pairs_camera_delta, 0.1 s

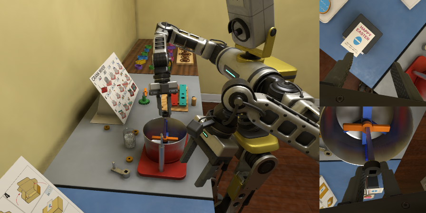R 22 23 910, 9 99 8, 98 -11 16, 26. L 78 151 537, -37 83 41, -39 -54 74, 64. Base. Camera 705, 0 -86 -52

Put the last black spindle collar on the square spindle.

R: position x=+0 y=+6 z=+4 rotation rx=-0.1 ry=+0.0 rz=+0.1 grip=-10 | L: position x=+0 y=+0 z=+0 | base forward=+0 left=+0 turn_left=+0.0
